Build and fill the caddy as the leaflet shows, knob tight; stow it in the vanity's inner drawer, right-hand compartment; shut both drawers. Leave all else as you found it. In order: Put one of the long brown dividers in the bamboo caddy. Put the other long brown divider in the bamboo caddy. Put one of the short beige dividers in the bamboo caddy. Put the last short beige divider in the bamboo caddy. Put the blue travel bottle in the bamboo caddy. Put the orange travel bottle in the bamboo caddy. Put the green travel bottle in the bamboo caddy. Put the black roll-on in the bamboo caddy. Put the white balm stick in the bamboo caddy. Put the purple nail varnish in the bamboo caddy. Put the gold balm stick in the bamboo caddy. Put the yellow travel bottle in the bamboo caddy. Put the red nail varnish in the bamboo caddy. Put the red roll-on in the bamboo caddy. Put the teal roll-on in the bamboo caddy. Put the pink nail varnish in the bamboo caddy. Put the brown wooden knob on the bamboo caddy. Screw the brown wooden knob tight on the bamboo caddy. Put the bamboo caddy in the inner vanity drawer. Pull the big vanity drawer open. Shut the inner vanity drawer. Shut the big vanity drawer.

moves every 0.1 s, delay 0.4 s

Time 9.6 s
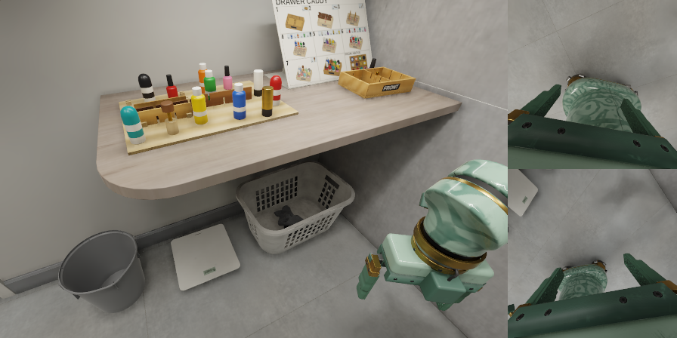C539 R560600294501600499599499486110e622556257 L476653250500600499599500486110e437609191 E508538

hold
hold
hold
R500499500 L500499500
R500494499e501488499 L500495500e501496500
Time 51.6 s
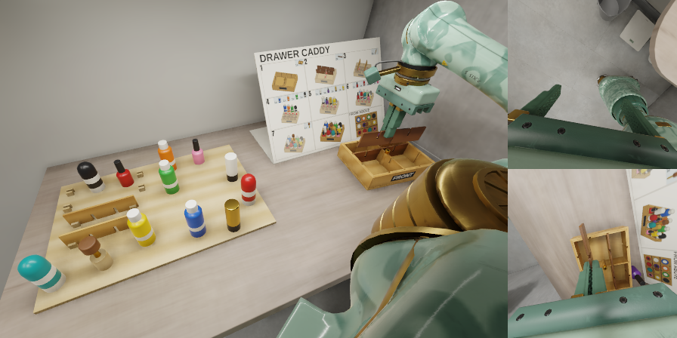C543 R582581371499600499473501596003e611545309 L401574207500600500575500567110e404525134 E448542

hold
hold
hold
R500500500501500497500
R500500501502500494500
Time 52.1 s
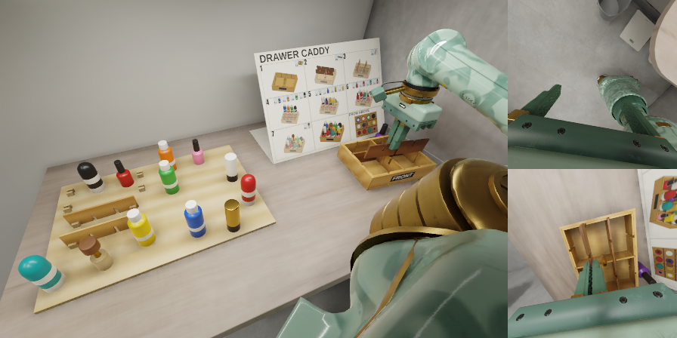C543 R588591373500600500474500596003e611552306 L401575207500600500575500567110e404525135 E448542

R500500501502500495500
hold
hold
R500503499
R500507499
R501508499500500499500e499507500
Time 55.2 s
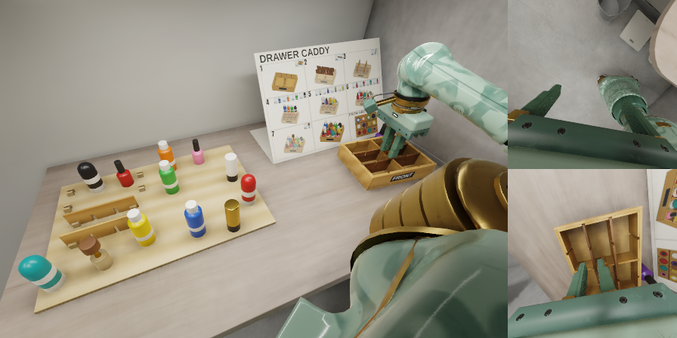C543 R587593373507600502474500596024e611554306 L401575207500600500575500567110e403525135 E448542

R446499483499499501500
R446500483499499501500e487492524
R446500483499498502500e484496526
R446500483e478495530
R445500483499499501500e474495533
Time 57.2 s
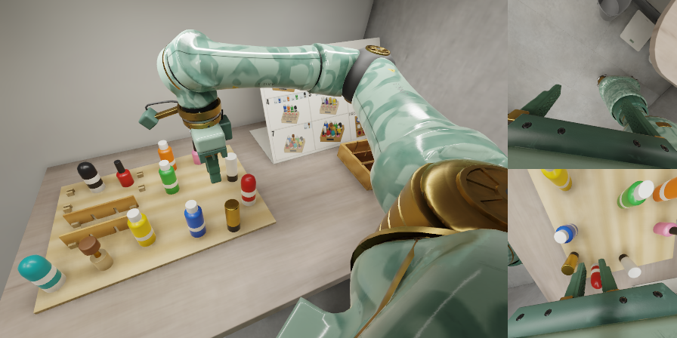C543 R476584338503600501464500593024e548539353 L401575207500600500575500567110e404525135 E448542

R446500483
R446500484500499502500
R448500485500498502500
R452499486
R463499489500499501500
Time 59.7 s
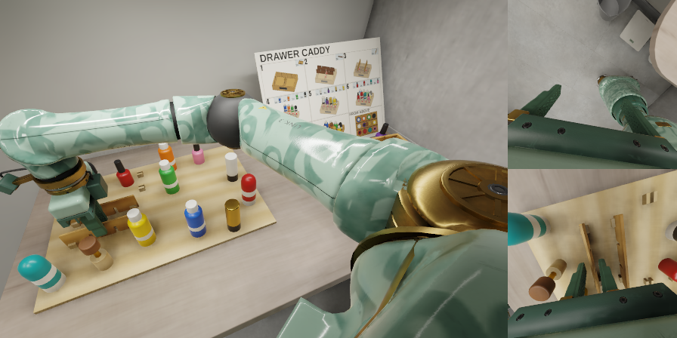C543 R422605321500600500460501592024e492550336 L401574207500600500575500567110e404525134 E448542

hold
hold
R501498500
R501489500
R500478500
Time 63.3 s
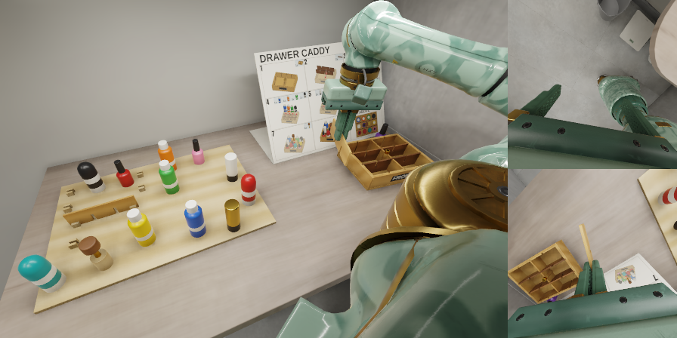C543 R553580367499600499400499499003e604537320 L401574207500600500575500567110e404525134 E448542

R529522510500492500500
R516524506
R505520503501498499500
R501511500
R500503499
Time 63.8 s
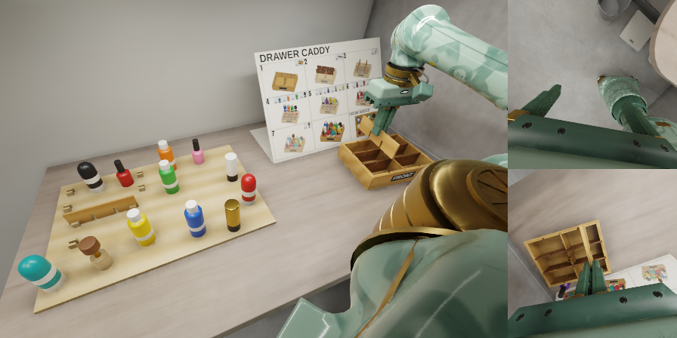C543 R578584375499600499403499477003e609543312 L401574207500600500575500567110e404525134 E448542

hold
hold
R499503502
R498507503501501500500e498506503
R498509502e499509500
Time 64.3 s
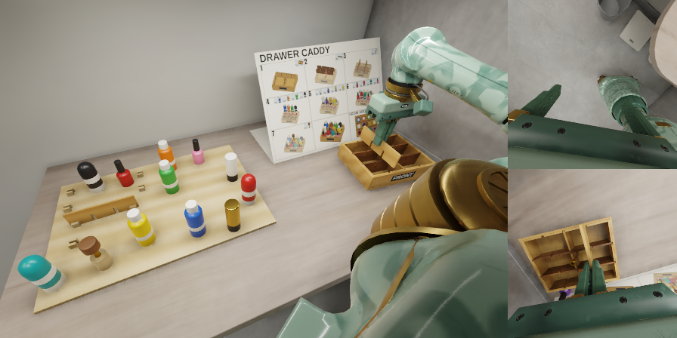C543 R581591376500600500404500473003e609547311 L401574207500600500575500567110e404525134 E448542

R499509501
R500509500
R500508500
R500505499
R500503500
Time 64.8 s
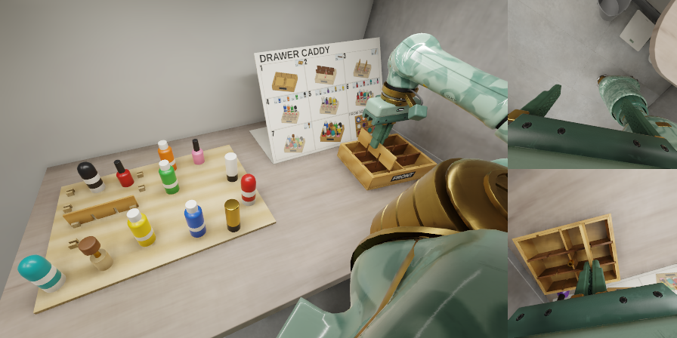C543 R580594377500600501403500474003e609549311 L401574207500600500575500567110e404525134 E448542

hold
hold
R500506500
R500513500
R500517500
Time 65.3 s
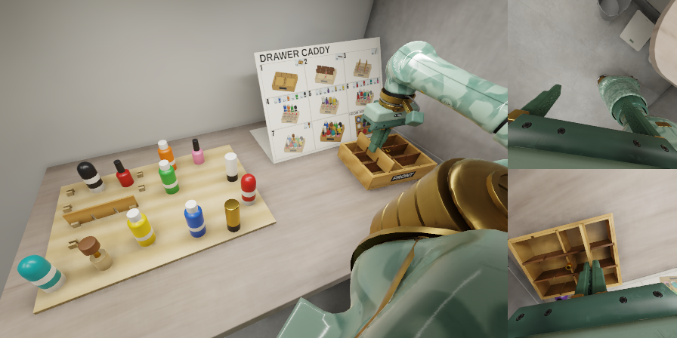C543 R580597377500600501403500474003e609550311 L401574207500600500575500567110e404525134 E448542

R500516500
R500513500
R500508500
R500504499
hold
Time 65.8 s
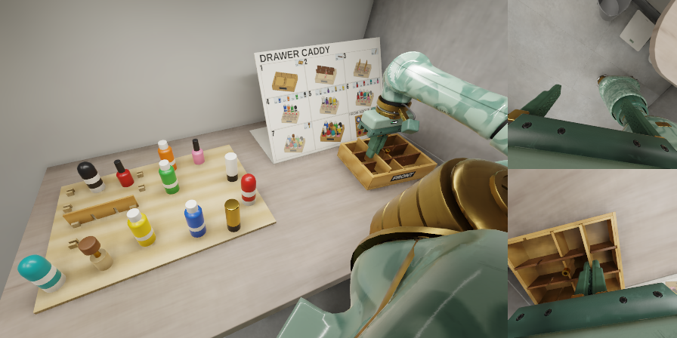C543 R580603377500600501403500474003e609552311 L401574207500600500575500567110e404525134 E448542

hold
R501501500500500501517
R501498500
R500489500e500500500
R499477499e501496502
R498465499500501500500e500487503 Le500499500
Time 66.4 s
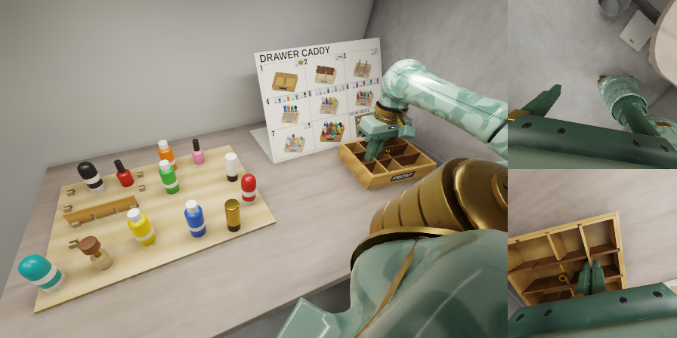C543 R580605378500600501403500474003e609552311 L401574207500600500575500567110e404525135 E448542

R494457498500502500504e499482506
R478463494500505499500
R461475490499509499500
R452487487499512500500
R449496486500513500500
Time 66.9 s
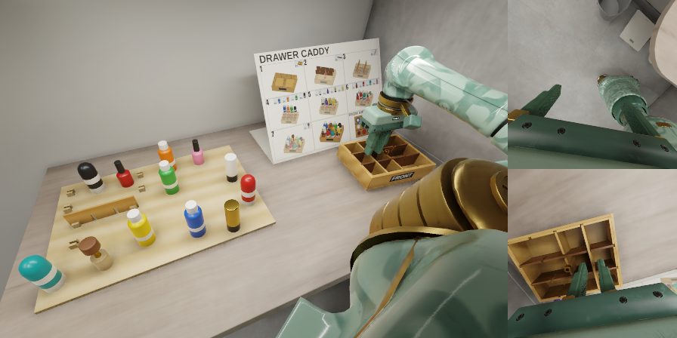C543 R579597377499600501403499474020e609551311 L401575207500600500575500567110e403525135 E448542

R448500486500513500500e487493520
R446500486499513501500e483496524
R446500486499514501500e481496525
R447500486500514500500
R447500486500513500500
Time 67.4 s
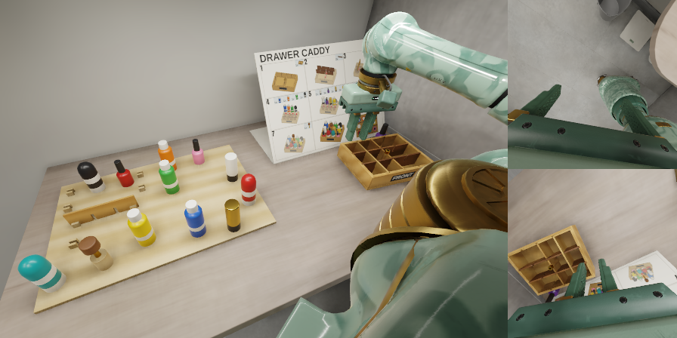C543 R560584372500600501400500491024e606541317 L401574207500600500575500567110e404525135 E448542

R448500486500513501500
R447500486500513501500
R448499486500513501500
R447499486500513501500
R448499486500513500500
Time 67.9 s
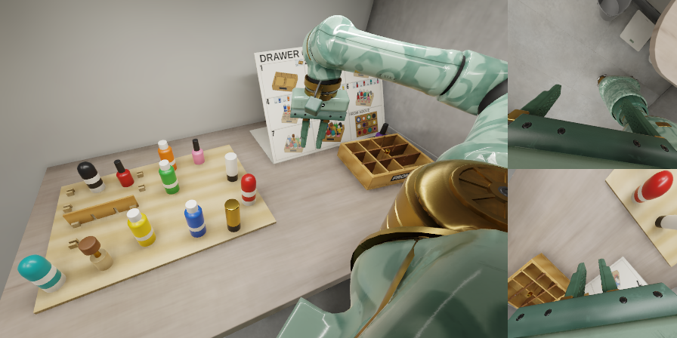C543 R531584365501600501401500517024e594538331 L401574207500600500575500567110e404525135 E448542

R448499486500513500500e453500521
R447499486500513501500
R448499486500513501500
R447500486500514501500
R447500486500514501500
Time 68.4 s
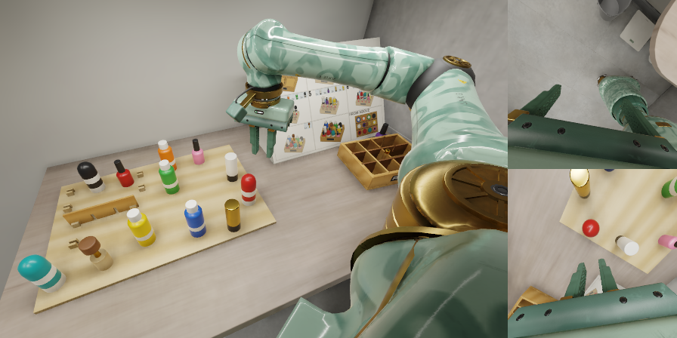C543 R502584357501600500408500540024e572540346 L401574207500600500575500567110e404525134 E448542

R448499486500513501500
R448499486501513501500
R448499487501513501500
R448500487500513501500
R447499487500513501500
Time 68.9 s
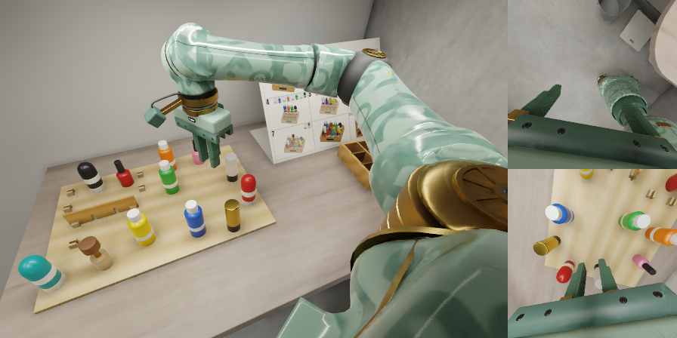C543 R473585349500600500421501562024e544539353 L401575207500600500575500567110e404525135 E448542

R447499486500513501500
R448499486500513501500
R450500487501513501500
R454500489501512501500
R464499492500509501500
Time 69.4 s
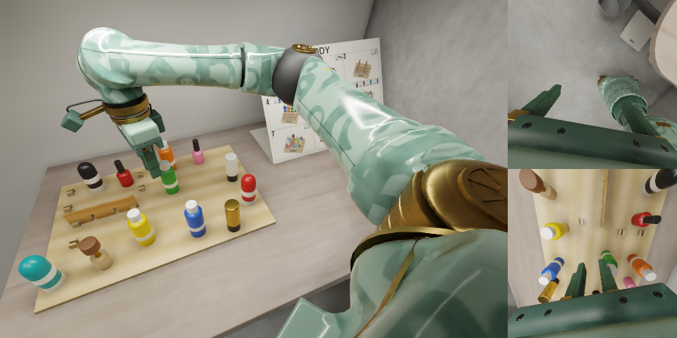C543 R444585341501600500439501579024e515537349 L401575207500600500575500567110e404525135 E448542

R475499495500506501500
R488499498501504501500
R497499500
R500499501
hold
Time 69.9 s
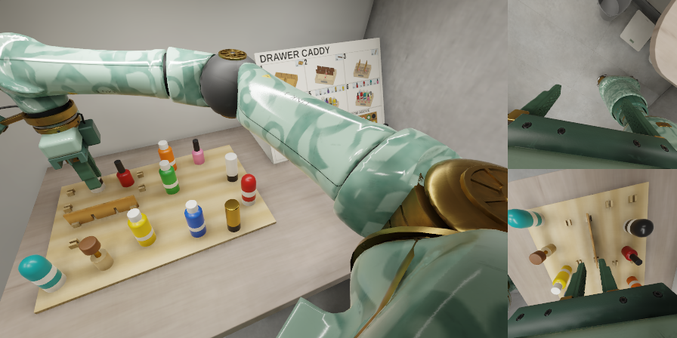C543 R419585334501600499457501590024e491535335 L401575207500600500575500567110e404525135 E448542

R500501500
R500507500
R499516500
R499525500
R500530500
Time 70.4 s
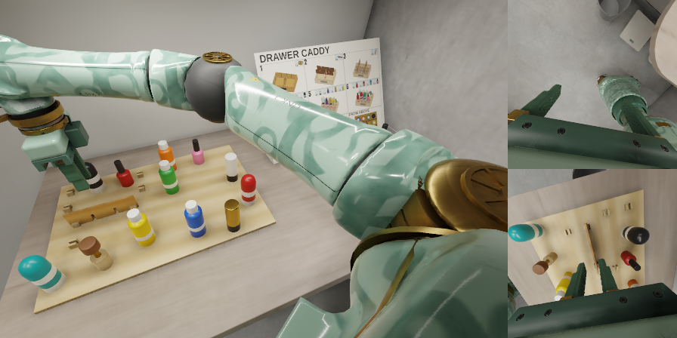C543 R415584334500600500461500592024e487535332 L401575207500600500575500567110e404525135 E448542

R501530499
R501527499
R500521500
R500516500
R501508500
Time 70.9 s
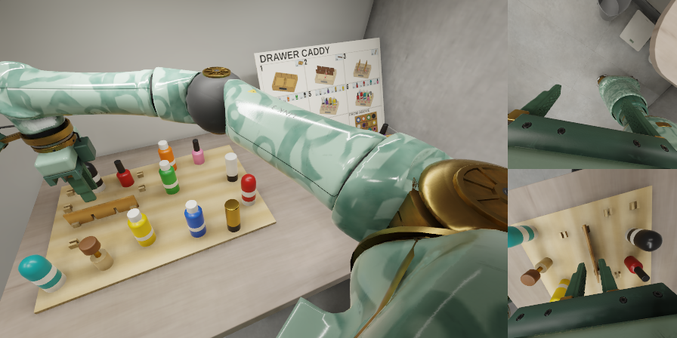C543 R415595334500600500461500592024e487541332 L401575207500600500575500567110e404525135 E448542

hold
hold
R500499500500500500476
hold
hold
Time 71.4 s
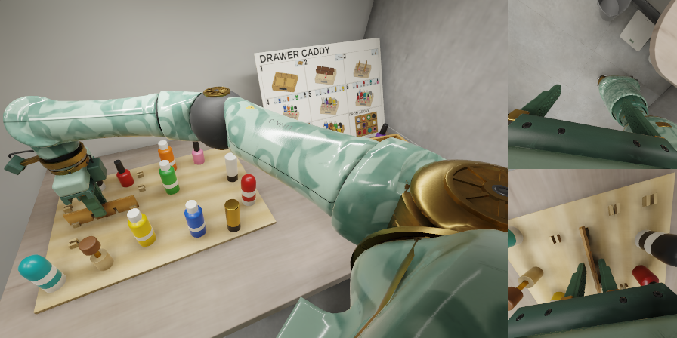C543 R415605334500600500460500592024e487547332 L401575207500600500575500567110e404525135 E448542

hold
R500498500
R500489500
R501477500
R501464500500500501500
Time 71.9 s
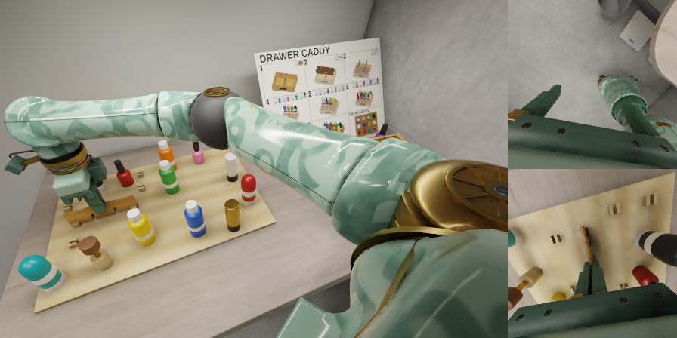C543 R415605334500600500460500592003e487547332 L401575207500600500575500567110e404525135 E448542

R503454500
R513453503500497500500
R526459507500494499500
R540476511500491499500e536484525
R550491513499489499500
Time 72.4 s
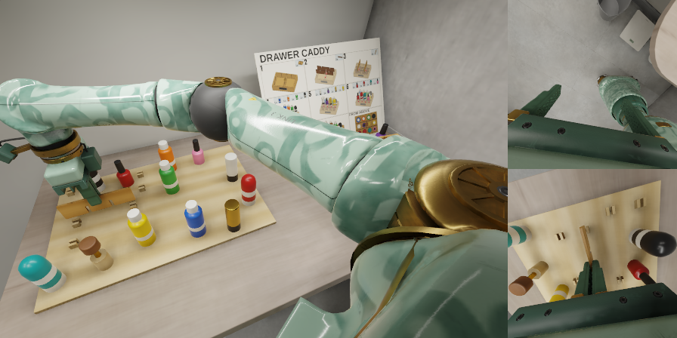C543 R415596334499600500460500592003e488542333 L401575207500600500575500567110e404525135 E448542

R555499514499489499500
R556499514499488499500
R556500514499488499500
R555501514500488499500
R555501514500488499500
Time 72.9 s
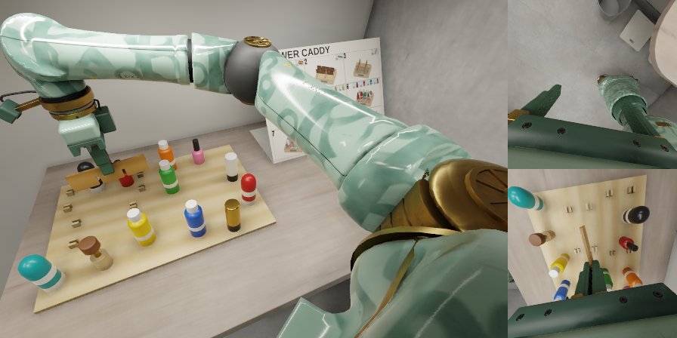C543 R431579338499600500449499586003e503533343 L401574207500600500575500567110e404525134 E448542

R555500513499488499500
R555500513499488499500
R555501514500488498500
R554501514500489498500
R554500514500489499500
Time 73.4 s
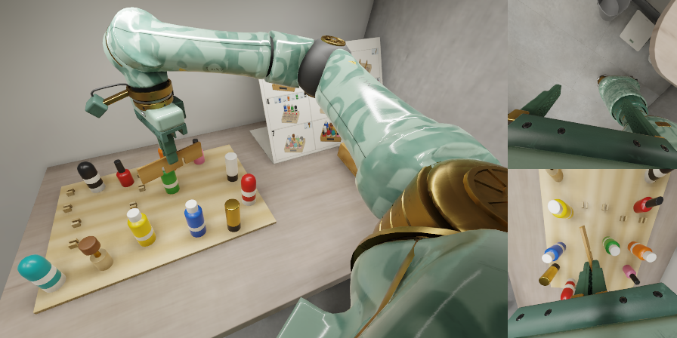C543 R460579346499600500432499573003e532535352 L401574207500600500575500567110e404525134 E448542

R555500513499488499500
R556501513499488499500
R555501514500488499500
R554500514500488499500
R555500514500488500500
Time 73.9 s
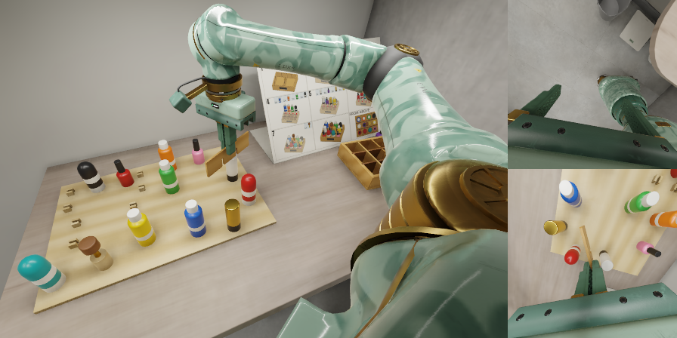C543 R489579353499600500418499557003e560538350 L401574207500600500575500567110e404525134 E448542

R555500513500488500500
R555500513500488499500
R554500513500489499500
R553500514500489499500e526505473
R554500514500488500500e521508475
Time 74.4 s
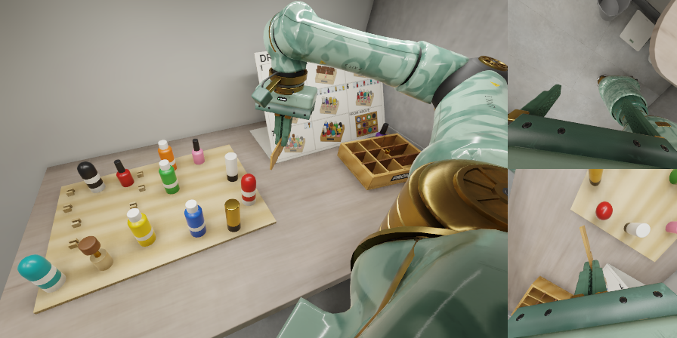C543 R518579361499600500407499537003e586539338 L401574207500600500575500567110e404525134 E448542

R554500514500488500500e517509478
R553500514500489499500e515508479
R553500514500489499500e511508483
R554500514500488499500e509510485
R554500514500488499500
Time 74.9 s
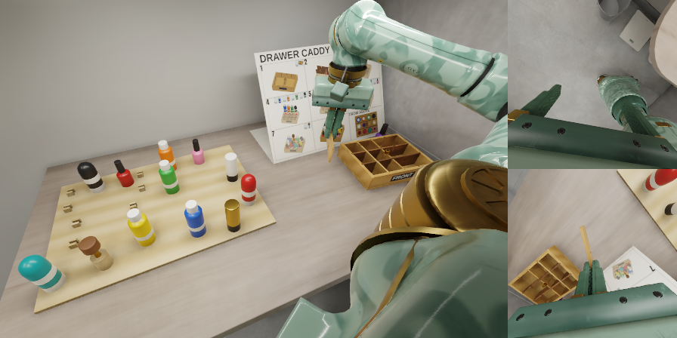C543 R548579369499600500401499515003e602541323 L401574207500600500575500567110e404525134 E448542

R554500513500488499500
R553500514501489500500
R551502514501489500500e501501498
R542512511500491499500e500503499
R531521508501494499500e499511501
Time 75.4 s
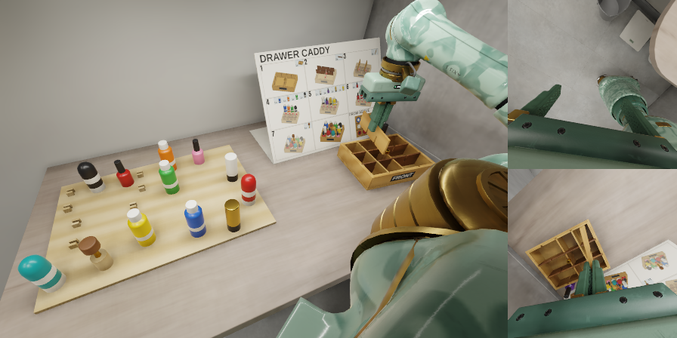C543 R577580376499600499400499493003e608545314 L401575207500600500575500567110e404525134 E448542

R517524505501496499500
R506521502
R501512501
hold
hold
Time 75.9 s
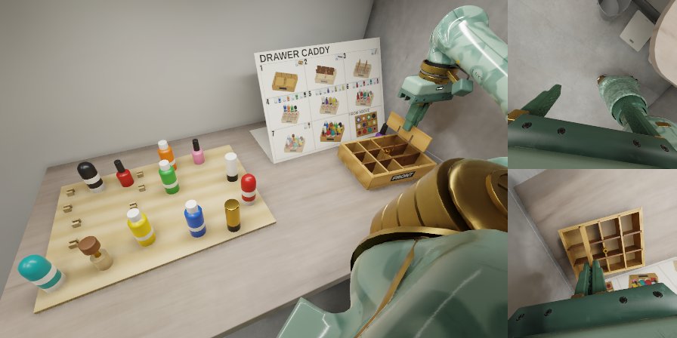C543 R601585382499600499403499475003e608549313 L401574207500600500575500567110e404525134 E448542

hold
R499503500501500500500
R499508500
R500509499501501500500
R501508499
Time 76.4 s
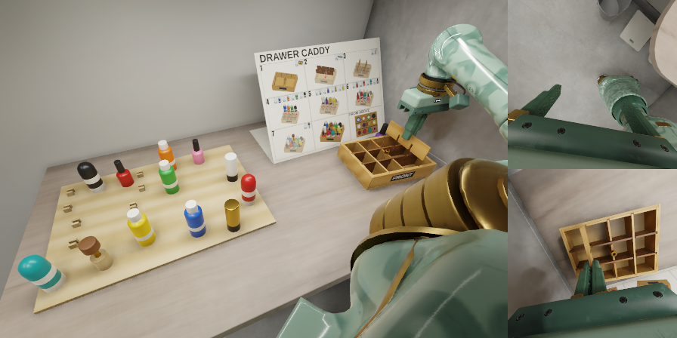C543 R603591383500600500403500474003e608552313 L401574207500600500575500567110e404525135 E448542

R500508500
R500508500
hold
hold
hold
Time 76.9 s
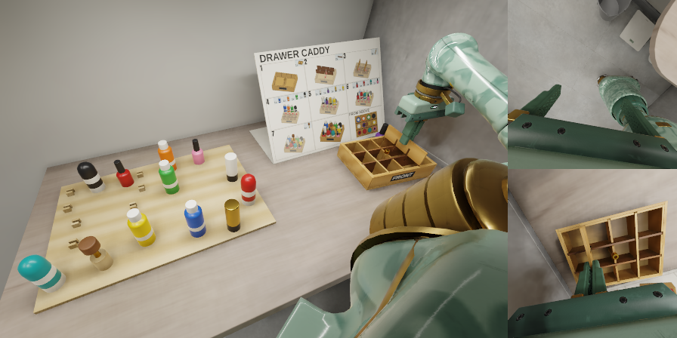C543 R602595383500600501403500475003e608554311 L401574207500600500575500567110e404525135 E448542

R500500500
R500502500
R500508500
R500514499e499509498
R500516499e498512498
